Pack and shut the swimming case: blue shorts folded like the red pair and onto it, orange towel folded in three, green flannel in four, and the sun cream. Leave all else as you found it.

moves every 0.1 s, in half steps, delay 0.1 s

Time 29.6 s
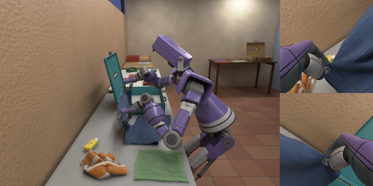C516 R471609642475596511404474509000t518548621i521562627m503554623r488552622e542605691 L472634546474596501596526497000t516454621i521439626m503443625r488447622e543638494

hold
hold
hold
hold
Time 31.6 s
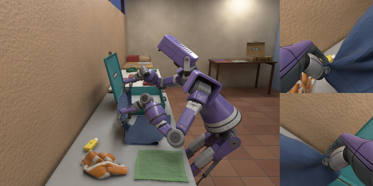C516 R471609642475596511404474509000t518548621i521562627m503554623r488552622e547606687 L472634546474597500596526497000t516454621i521439626m503443625r488447622e547636496

R472500502 L471500499 B486499501
R470500501 L470498501 B485499500
R470498501 L470498503 B485500500
R468500502 L466500501 B484500501
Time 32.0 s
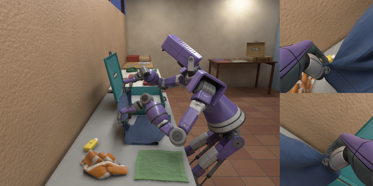C516 R471609642475596511404474509000t518548621i521562627m503554623r488552622e550606684 L472634546474597500596526497000t516454621i521439626m503443625r488447622e550635498

R469500500 L467500499 B484500501
R468498502 L468498502 B483500501
R465498503 L466500501 B483500500
R468500502 L466500501 B483500500
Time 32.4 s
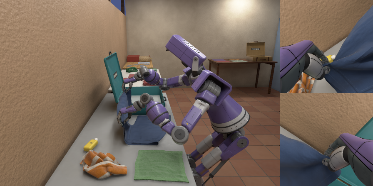C516 R470609642475596511404474509000t518548621i521562627m503554623r488552622e554605681 L472634546474597500597526497000t516454621i521439626m503443625r488447622e554633500

R466500501 L466500501500502500500 B483500501
R466498501 L466498501 B483500501
R466498501 L466498501 B483500501
R465500503 L463500502 B482500501
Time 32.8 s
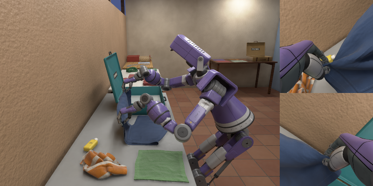C516 R470609642475596511404474509000t518548621i521562627m503554623r488552622e557605677 L472634546474597501597526497000t516454621i521439626m503443625r488447622e558631503

R467500504500502500500e484488488 L466500501 B482500501
R466500501 L466500501 B483500500
R466498501 L466500501 B483500500
R466500501 L464500500 B483500501
